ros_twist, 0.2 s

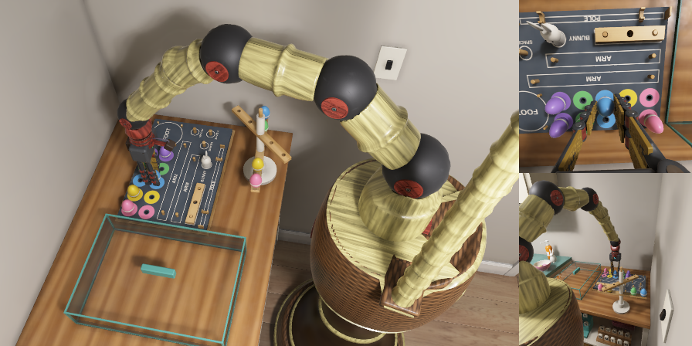R 723 -27 72, -1 1 -100, -20 98 1, 34. Base. Camera 147 593 1236, 19 -53 -83, -93 -35 1

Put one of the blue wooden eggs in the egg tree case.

twist: {linear: {x: 0.003, y: -0.003, z: -0.053}, angular: {x: 0.00, y: 0.00, z: 0.00}}
gripper: {position: 0.024}
cmd_vel: {linear: {x: 0.000, y: 0.000}, angular: {z: 0.00}}
